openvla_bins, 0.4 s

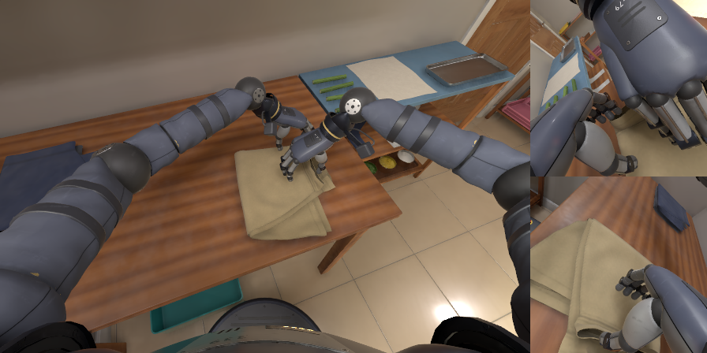R 109 -9 640, 7 56 83, -98 19 -5, 67, tips 15 6 124, 21 88 126, 4 88 125, -13 88 121, -27 89 109. L 85 -98 701, 8 55 83, -96 26 -8, 66, tips 15 -7 125, 21 -87 125, 4 -87 125, -13 -88 122, -27 -89 109. Base. Camera 577, 0 -57 -82

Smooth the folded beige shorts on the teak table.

127 128 126 130 138 121 191 128 128 128 128 129 128 128 128 128 128 129 128 128 129 128 127 129 126 131 136 122 189 128 128 128 128 126 128 128 128 128 128 127 128 128 125 127 128 128 128
